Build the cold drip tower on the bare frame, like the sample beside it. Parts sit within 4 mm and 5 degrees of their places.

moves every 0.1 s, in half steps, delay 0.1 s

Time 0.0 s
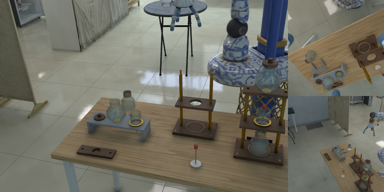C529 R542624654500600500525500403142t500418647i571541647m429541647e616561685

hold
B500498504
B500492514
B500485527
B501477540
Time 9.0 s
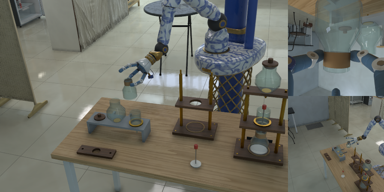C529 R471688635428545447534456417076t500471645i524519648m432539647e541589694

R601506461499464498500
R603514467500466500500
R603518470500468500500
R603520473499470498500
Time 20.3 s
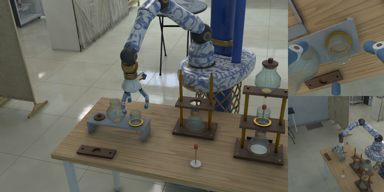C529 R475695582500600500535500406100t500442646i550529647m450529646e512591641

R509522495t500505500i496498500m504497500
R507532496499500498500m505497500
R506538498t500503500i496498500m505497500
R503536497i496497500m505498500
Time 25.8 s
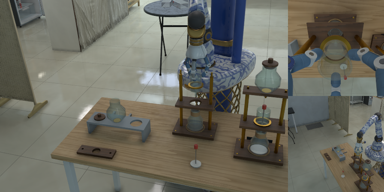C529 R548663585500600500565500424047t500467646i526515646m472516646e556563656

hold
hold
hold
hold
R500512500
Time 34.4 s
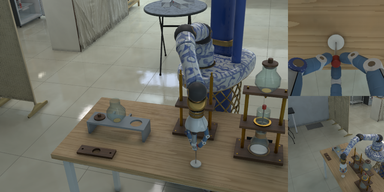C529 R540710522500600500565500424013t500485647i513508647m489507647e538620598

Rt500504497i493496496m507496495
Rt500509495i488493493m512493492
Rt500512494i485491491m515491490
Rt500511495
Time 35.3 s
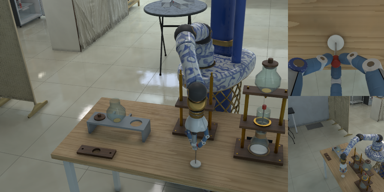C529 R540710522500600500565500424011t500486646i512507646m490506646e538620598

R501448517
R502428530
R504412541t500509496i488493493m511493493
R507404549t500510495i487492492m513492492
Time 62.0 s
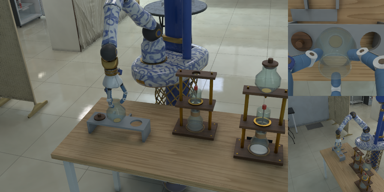C529 R453693590500600500565500424046t500468646i525514646m473516646e464583654

R500466500
R501454502
R504444499
R519438497
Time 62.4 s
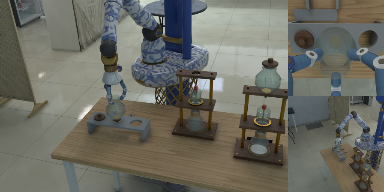C529 R453687590500600500565500424046t500468646i525514646m473516646e466581657

R536434499
R551428498
R563418497
R566416497
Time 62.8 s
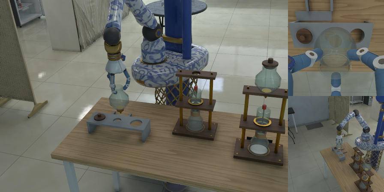C529 R461673589500600499565500424046t500468646i525514646m473516646e472575661

R568416497
R568416497
R570418496
R570420496
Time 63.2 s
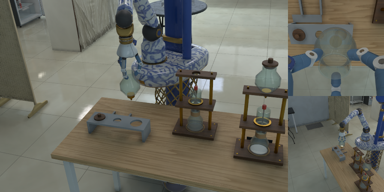C529 R475654589499600499565500424046t500468646i525514646m473516646e482569666

R573422496
R573424496t500521491i475484487
R576424496
R578428496
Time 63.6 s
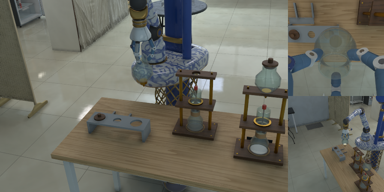C529 R491637588499600500565500424046t500468646i525514646m473516646e489567668

R578430496
R581434497
R585438496
R590448495
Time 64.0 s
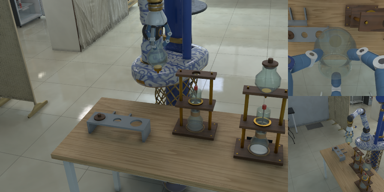C529 R509622587499600500565500424045t500468646i526514646m473516646e493567666

R595458495
R601476495
R604494496m525483487
R594518496
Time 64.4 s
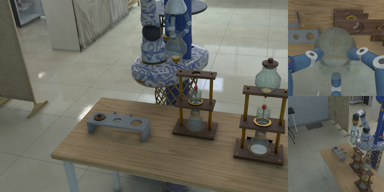C529 R530613586499600500565500424045t500468646i526514646m473516646e499570658

R578536496
R553540497
R528532499
R508516501500500497500
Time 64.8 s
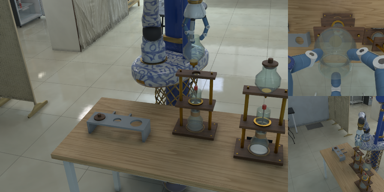C529 R547619585499600500565500424045t500468646i525514646m473516646e505573652

R501504502
hold
hold
hold
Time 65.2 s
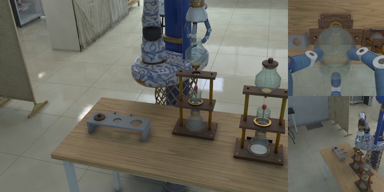C529 R548622585500600500565500424045t500468646i525514646m473515646e505573652

hold
R500512500
R502526499e492502496
R502532499498500501500e492502496
R500530500
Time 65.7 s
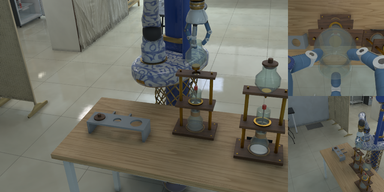C529 R548625585500600500565500424045t500468646i525514646m473515646e504574652

R501526502
R500520500
R498516501
R498512501
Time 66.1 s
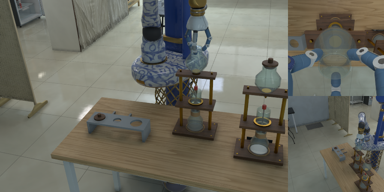C529 R548632585500600499565500424045t500468646i525514646m473515646e503574652

R498506501
hold
R500498500
hold
Rt500516494i481488491m519487491
Rt500506499i493496498m507495498
Rt500499500i501500500m499500500
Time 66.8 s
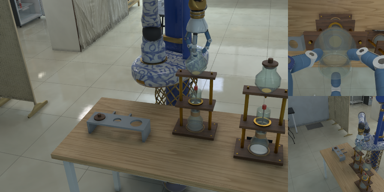C529 R548633585500600499565500424048t500467646i526515646m472516646e503574652

Rt500499500i501501500m499501500
R500500500t500499500i501501500m499501500
Rt500498500i501501500m499501500
Rt500495500i506503500m495503500
Rt500494500i507504500m495503500
Rt500496500
Rt500499500i503502500
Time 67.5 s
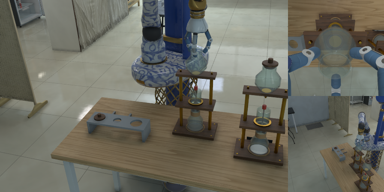C529 R548633585500600499565500424059t500461646i531518647m468519646e503574652

hold
hold
R498484501
R498466501
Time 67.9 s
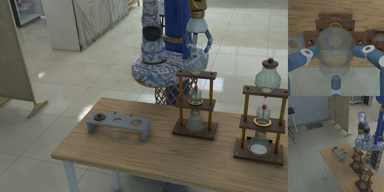C529 R548633585500600499565500424063t500460646i534519647m466520646e503574652

R493456501
R480452501
R454450505
R428454508
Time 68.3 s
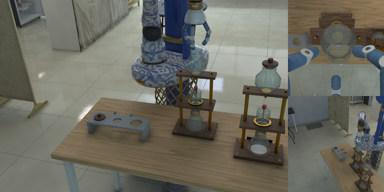C529 R545623585500600499565499424063t500460646i534519647m466520646e503573653

R408472510
R398492510
R397512511
R400528512
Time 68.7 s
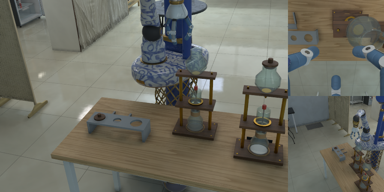C529 R525618587500600499565499424063t500460646i534519647m466520646e497569661

R404542511
R408550510
R411556510
R414560510
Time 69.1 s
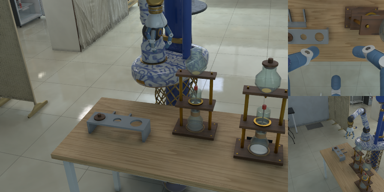C529 R504628590500600499565500424063t500460646i534519647m466520646e493566669

R417562510
R418564509
R420568508
R421570509
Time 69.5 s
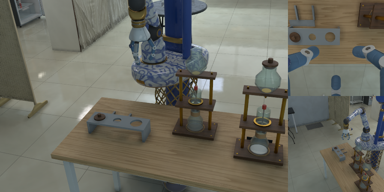C529 R486643592500600500565500424063t500460646i534519647m466520646e489566671

R424572509
R426572508
R426572508
R426574508
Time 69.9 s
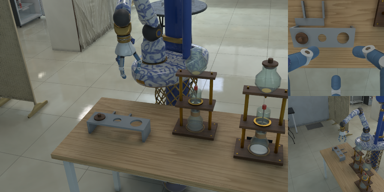C529 R467661594500600500565500424063t500460646i534519647m466520646e480569668

R427574510
R427576510
R428576508
R428576508
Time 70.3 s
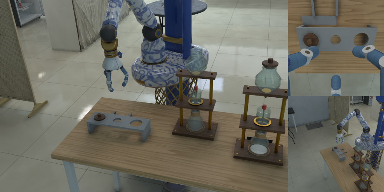C529 R453675595500600500565500424063t500460646i534519647m466520646e472574665

R430578507e443540480
R433578507
R437576509
R443570507
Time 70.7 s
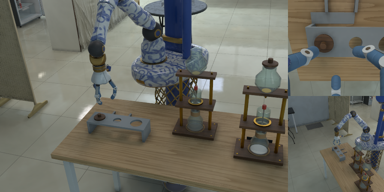C529 R438693597501600500565500424063t500460646i534519647m466520646e460582660

R459552504
R476534502
R490518503501500502500
hold
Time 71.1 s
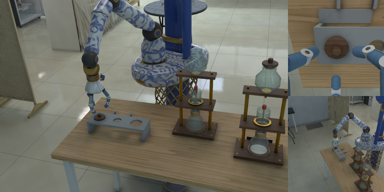C529 R430703598500600500565500424063t500460646i534519647m466520646e453590657

hold
hold
hold
R502508499t500502500i497499500m502499500
R504520499t500505500i495498500m504498500
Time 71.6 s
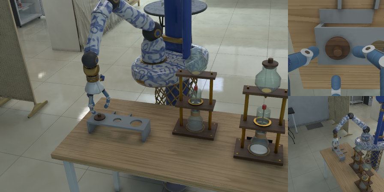C529 R430703598500600500565500424063t500460646i534519647m466520646e453590656

R504532499
R504536499t500504500i496497500m504498500
R502532499t500504500i496497500m504498500
R501524502t500504500i496497500m504498500
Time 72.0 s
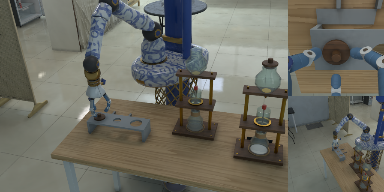C529 R431709598500600500565500424054t500465646i530517647m469518646e451593654

R500512500t500504500i496498500m504497500
Rt500504500i496498500m504497500
Rt500504500i496498500m504497500
Rt500504500i496498500m504498500
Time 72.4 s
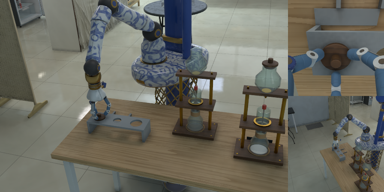C529 R431713598500600500565500424044t500470646i525515647m474515646e451595653

Rt500504500i496498500m504498500
Rt500504500i496498500m504498500
Rt500504500i496497500m504498500
Rt500504500i496497500m504498500
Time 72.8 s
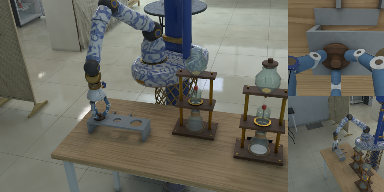C529 R431713598500600500565500424034t500475646i521512647m478513646e451595653

Rt500504500i496497500m504498500
Rt500504500i495498500m504498500
Rt500504500i495498500m504498500
Rt500504500i495498500m504497500
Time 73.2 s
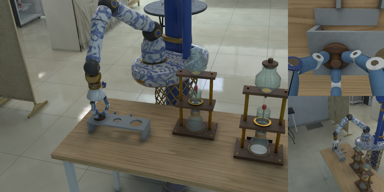C529 R431713598500600500565500424024t500480646i516509647m483510646e451595653

Rt500504500i495497500m504497500
Rt500504500i495497500m504497500
Rt500504500i499499500m501500500
R500494500t500504498i494496496m506497497
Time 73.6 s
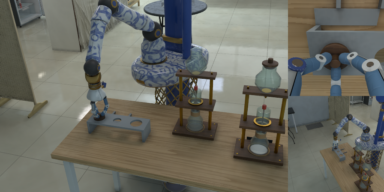C529 R431713598500600500565500424015t500484647i512507647m486508647e451595653

R500480500t500508495i488493492m512493493
R507464499t500512493i483490488m517490489
R520450499i484491490m516491490
R534438497
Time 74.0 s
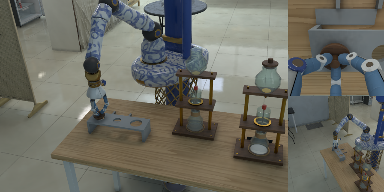C529 R431709597500600500565500424012t500485646i510506646m487507646e452593654

R550424494i485491491
R560416494
R563412494
R566412494499498498500
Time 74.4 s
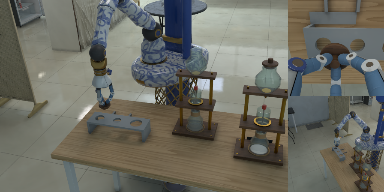C529 R441693597499600500565500424012t500485646i510506646m487507646e461583659

R566412494
R566414494
R567414493
R569414491
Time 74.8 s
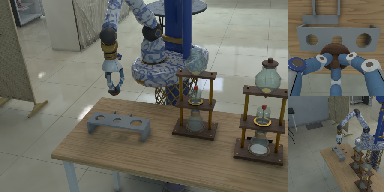C529 R456674596499600499566500425012t500485646i510506646m487507646e472573665

R570416493
R570418493
R572418492
R572418492
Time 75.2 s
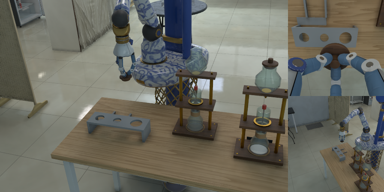C529 R473653594499600499566500425012t500485646i510506646m487507646e485567671

R573420493
R573422493
R574424492
R577426492
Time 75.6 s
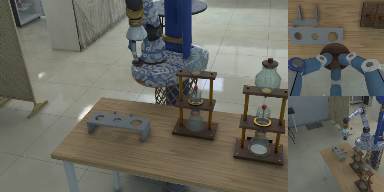C529 R487638592499600499566500425012t500485646i510506646m487507646e490565673

R580428492
R580432492
R584436491
R590444489502502499500
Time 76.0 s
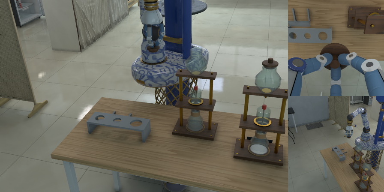C529 R505622591499600499566500425012t500485646i510506646m487507646e494565671

R595450488
R599464487
R603482489
R602502487
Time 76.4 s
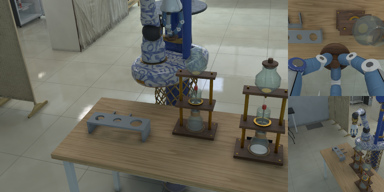C529 R525611589499600500565500424012t500485646i510506646m487507646e498569662

R595526488
R573538490
R544538494
R520528499
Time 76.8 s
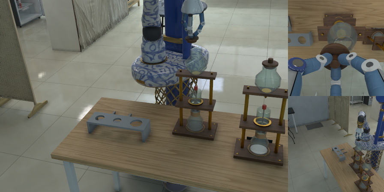C529 R545614586499600500565500424012t500485646i510506646m487507646e505573653

R507512499
hold
hold
hold
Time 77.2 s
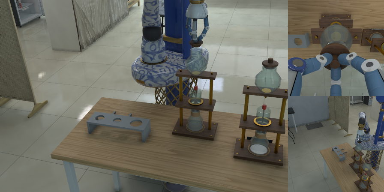C529 R548618586500600500565500424012t500485646i510506646m487507646e506573652

R502512499e493502495
R503526497498500501500
R500526497
R500520500
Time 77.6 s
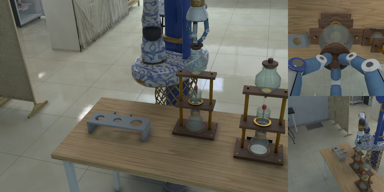C529 R548622585499600499565500424012t500485646i510506646m487507646e505574652

R500518500
R500518500
R500520500
R500520500i486491491m514490491
